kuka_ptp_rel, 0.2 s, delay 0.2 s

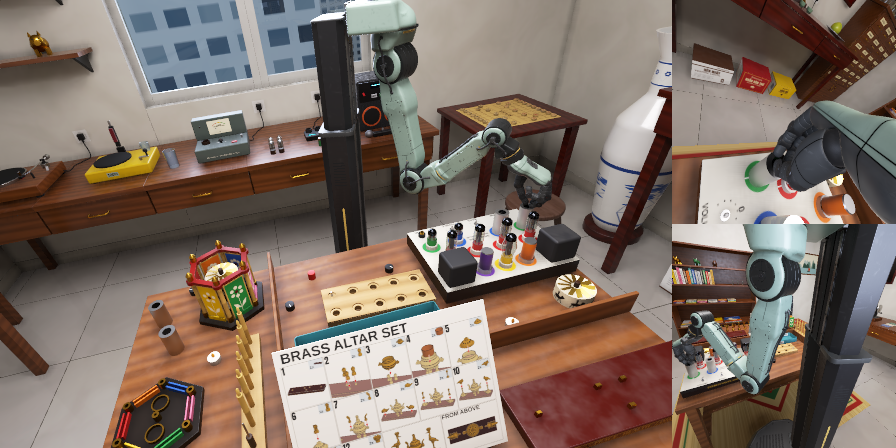R joints 33 7 129 9 -99 -10, 500 -197 154, 0 0 -100, 95 -31 0, 1, tips 21 48 146, 30 70 149, 8 68 148, -13 49 77. Torso joints 598. Base. Camera 85 -1266 818, -17 81 -56, 99 13 -10

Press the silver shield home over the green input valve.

PTP_REL {A1 -0.18, A2 -0.69, A3 -1.22, A4 -0.17, A5 1.81, A6 -0.18}
GRIP(18.3)
SET_thumb({thumb_x -0.3, thumb_y -1.7, thumb_z 0.9})
SET_index({index_x 0.7, index_y 1.8, index_z 0.3})
SET_middle({middle_x 0.0, middle_y 0.9, middle_z -0.4})
